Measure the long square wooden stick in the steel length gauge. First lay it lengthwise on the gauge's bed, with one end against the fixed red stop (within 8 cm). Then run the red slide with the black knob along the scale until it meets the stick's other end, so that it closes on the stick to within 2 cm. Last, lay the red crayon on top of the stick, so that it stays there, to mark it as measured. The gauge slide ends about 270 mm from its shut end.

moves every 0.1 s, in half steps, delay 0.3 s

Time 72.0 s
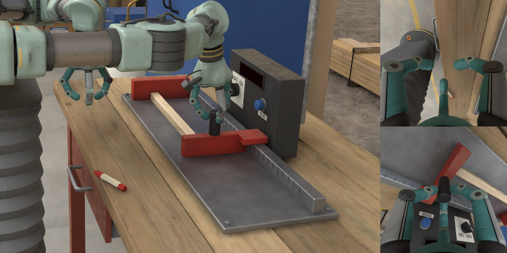C521 R522630611515598515467491594030t500477646i520512646m480512646e489571536 L443635629500600500573500569042t500529632i525486633m475486632e402588684

R501436383493500507500 L540508375
R501462363491500508500 L543508369
R501478354491500508500 L542510365e619512402
R501484352491500508500 L542510365
R500486350491500511500 L542510365e605500390
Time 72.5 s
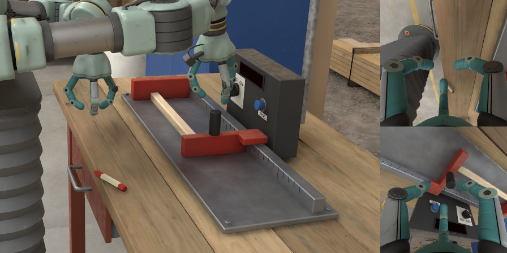C521 R523614599513598513467492594059t500463647i533519646m467519646e493560522 L449636612499600500573500569042t500529632i525486633m475486632e423592671

R501488349490500510500 L542514368e594498390
R501488349490500510500 L540522375
R501488352490500510500 L534536389
R500488356490500510500 L529548406
R501488366491498508500 L520560431e525534440
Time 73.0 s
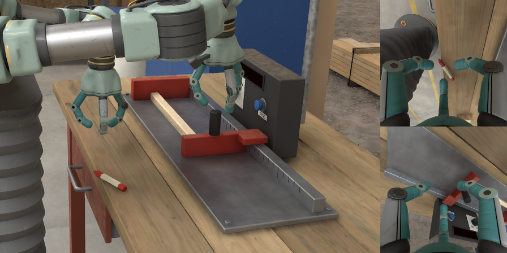C521 R523612572508599508467495594060t500462647i533519646m467519646e496557498 L457639587499600500573500569042t500529632i525486633m475486632e443593651

R499488378491498508500 L511566456e511530462
R498490397 L505564479
R497492416494500506500 L500552492
R497494445 L499536499
hold
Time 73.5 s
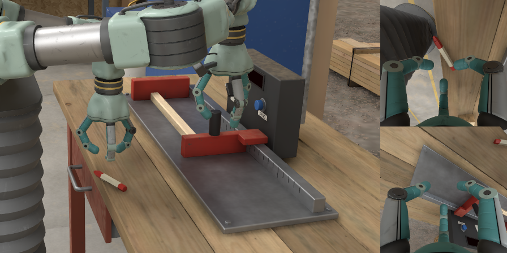C521 R524610546502600502467499594060t500462647i533519646m467519646e494555479 L462648572499600501573500569042t500529632i525486633m475486632e448598639

hold
hold
hold
hold
hold
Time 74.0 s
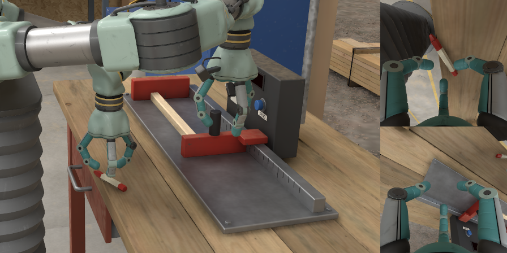C521 R524610537500600500467500594060t500462647i533519646m467519646e493555474 L462654571499600500573500569042t500529632i525486633m475486632e447600639

hold
R496494501 L496496504
R494494503
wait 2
R496496501
L497498500
hold
